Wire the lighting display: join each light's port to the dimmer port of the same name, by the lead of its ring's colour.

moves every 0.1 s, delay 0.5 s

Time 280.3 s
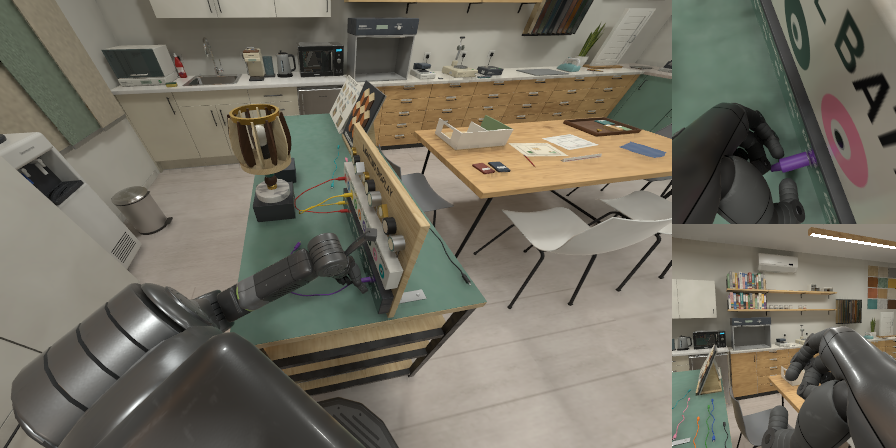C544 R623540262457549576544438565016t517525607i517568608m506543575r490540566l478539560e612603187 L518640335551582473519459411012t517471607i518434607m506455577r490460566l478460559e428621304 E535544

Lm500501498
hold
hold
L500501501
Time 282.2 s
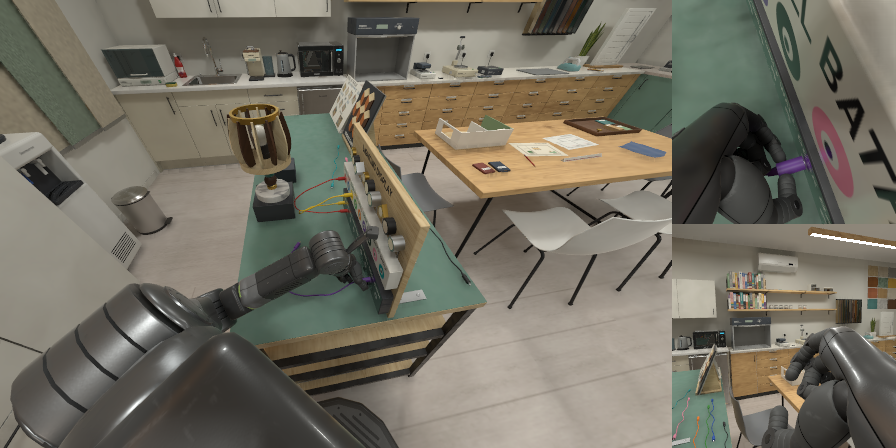C544 R623540262457549576544438565016t517525607i517568608m506543575r490540566l478539560e612603187 L519639335551582473518459410003t517467607i518441609m506457574r490460566l478460559e429621304 E535544

Lt503476485i505522484m500500497r500500497
Lt503477486m500500497r500500497l500500498
Lm500500497l500500498
Lt503477485m500500497r500500497l500500498
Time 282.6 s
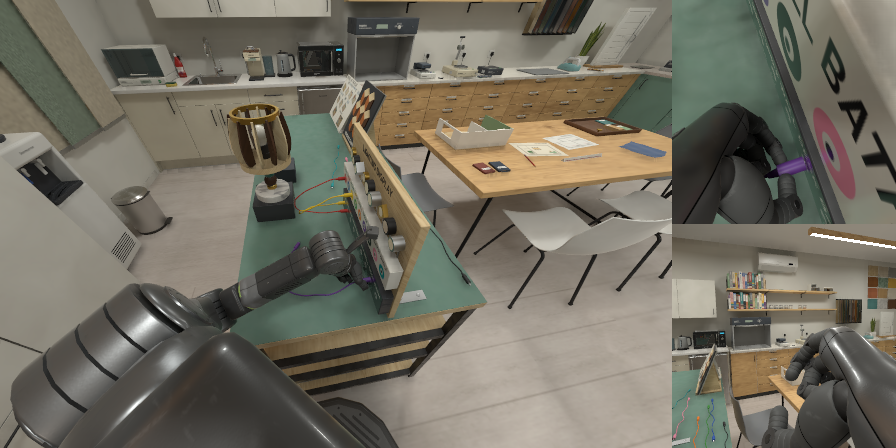C544 R623540262457549576544438565016t517525607i517568608m506543575r490540566l478539560e612603187 L519640335551582473518459410000t518466605i519444607m506457572r490460564l479460558e429621304 E535544

hold
Lm500500497r500499497l500499498
hold
L500500501m500500497l500499498
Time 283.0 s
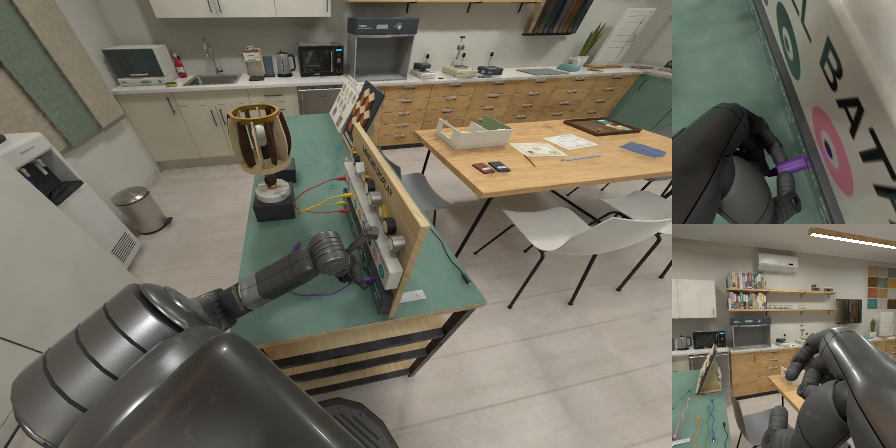C544 R623540262457549576544438565016t517525607i517568608m506543575r490540566l478539560e612603187 L519639335551582473518459410000t518465606i519444607m506456569r490460561l479460555e429621304 E535544

L500501501m500499498r499499498l500499498
hold
hold
Lt503477484m500499499r500498499
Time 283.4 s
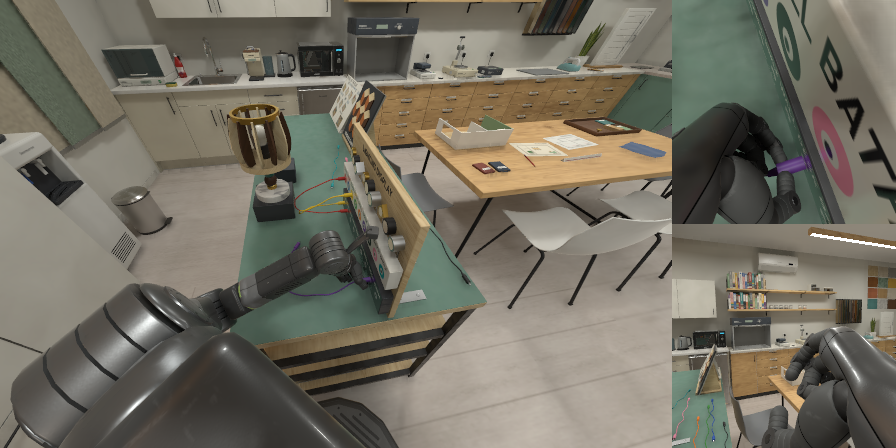C544 R623540262457549576544438565016t517525607i517568608m506543575r490540566l478539560e612603187 L519639335551582473518459410000t518465606i519444607m506456565r490459558l479459553e429621304 E535544

hold
hold
hold
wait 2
L499500501
